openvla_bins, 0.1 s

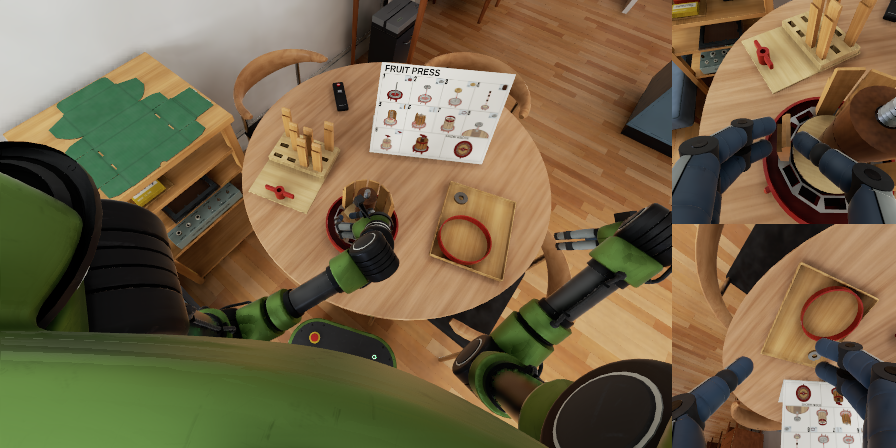R 553 36 667, -3 11 99, -100 8 -4, 55, tips 0 -36 145, 12 36 147, -12 35 147. L 32 -13 768, -44 -18 88, 82 -47 32, 16, tips 0 17 144, 12 -16 146, -12 -17 146. Base. Camera 1619, 0 -43 -90

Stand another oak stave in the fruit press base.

128 128 128 128 128 128 111 128 128 128 128 128 128 128 128 128 123 115 118 129 127 124 40 128 129 128 128 128 128 128 128 128 128 128 128
